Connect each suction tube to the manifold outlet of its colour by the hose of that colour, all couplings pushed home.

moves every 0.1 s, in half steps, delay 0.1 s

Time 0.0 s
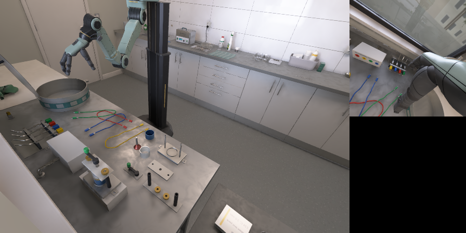C537 R373600480500600500423500436115t519487648i527625649m505626650r484626645e408610555

hold
B500500502
B500500506
B500500512
B500500518
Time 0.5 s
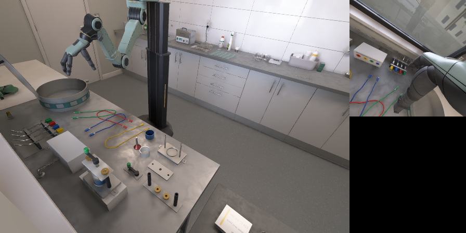C537 R376600479500600500425500434115t519487648i527625649m505626650r484626645e410610554

B500500524
R502500498 B500500529
B500500534
R502500500 B500500539
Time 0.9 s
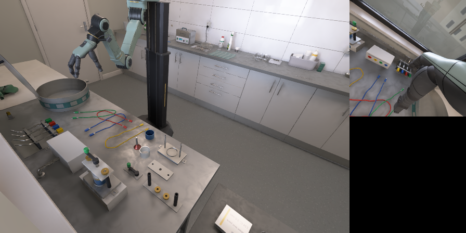C537 R391600474500600500431500428115t519487648i527625649m505626650r484626645e418610551

B500500544
B500500548
B500500552
R502498500 B500500556
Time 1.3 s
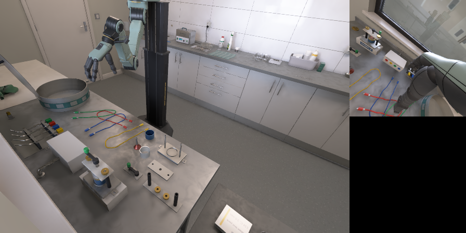C537 R413600468500600500440500420115t519487648i527625649m505626650r484626645e428610549

B500500559
B500500561
B500500564
R500500500 B500500566
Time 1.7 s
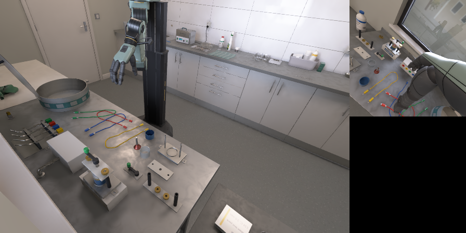C537 R452600465500600500459500409115t519487648i527625649m505626650r484626645e451610547

B500500567
B500500567
B500500568
B500500568
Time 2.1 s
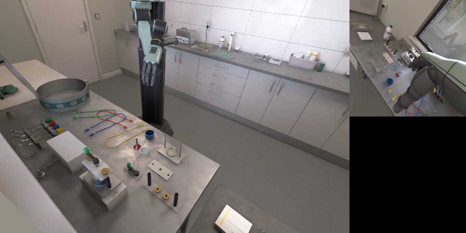C537 R484600469500600500476500403115t519487648i527625649m505626650r484626645e466610549

B500500567
B500500565
B500500563
B500500561
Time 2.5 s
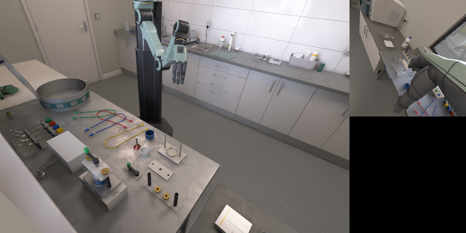C537 R524600483500600500499500400115t519487648i527625649m505626650r484626645e490610558

B500500559
B500500556
B500500552
R498500500 B500500548
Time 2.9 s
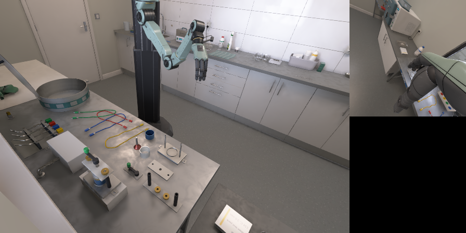C537 R548600497500600500515500401115t519487648i527625649m505626650r484626645e501610565

B500500543
B500500539
B500500534
B500500529
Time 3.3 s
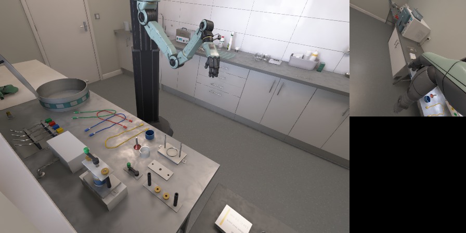C537 R566600512500600500527500404115t519487648i527625649m505626650r484626645e511610573

R498500500 B500500522
B500500517
R496500498 B500500512
hold
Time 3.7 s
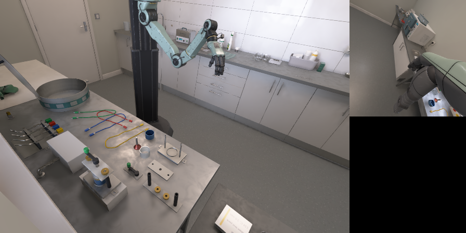C537 R574600520500600500534500406115t519487648i527625649m505626650r484626645e517610579

B503500501
B509500500
B519500500
R503502494 B528500500
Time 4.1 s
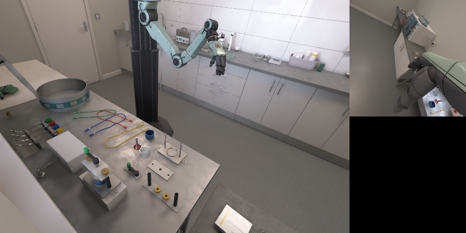C537 R576600518500600499534499406115t519487648i527625649m505626650r484626645e518610575

B537500500
B544500500
B549500500
B554500500
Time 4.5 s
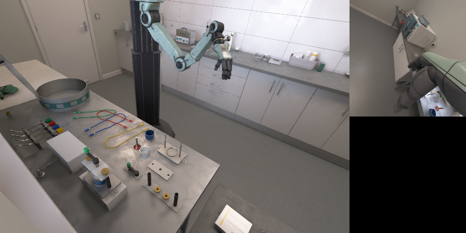C537 R583600499500600500534500406115t519487648i527625649m505626650r484626645e525610557

B557500500
B559500501
B559500501
B558500500
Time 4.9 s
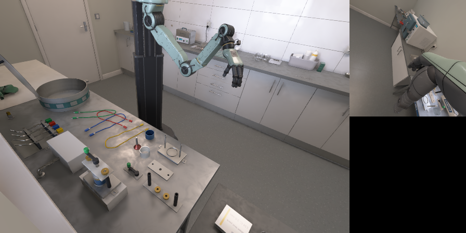C537 R592600474500600500534500406115t519487648i527625649m505626650r484626645e534610533

B554500500
B550500501
B544500501
B537500500
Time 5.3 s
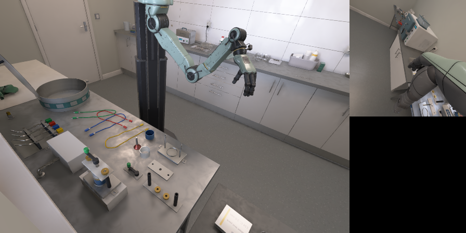C537 R599600455500600500535500406115t519487648i527625649m505626650r484626645e540610516

B529500500
B520500500
B511500500
hold
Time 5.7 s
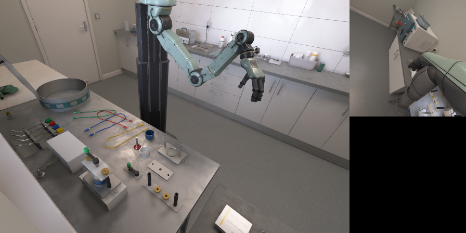C537 R603601444500600500535500406115t519487648i527625649m505626650r484626645e545610503

hold
hold
hold
hold
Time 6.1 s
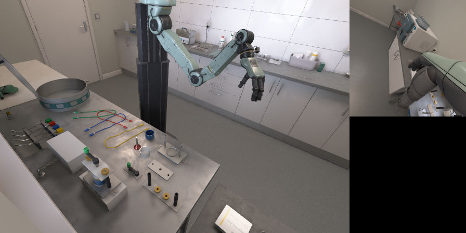C537 R603600445500600500535500406115t519487648i527625649m505626650r484626645e545610502

hold
hold
hold
Rm500499500
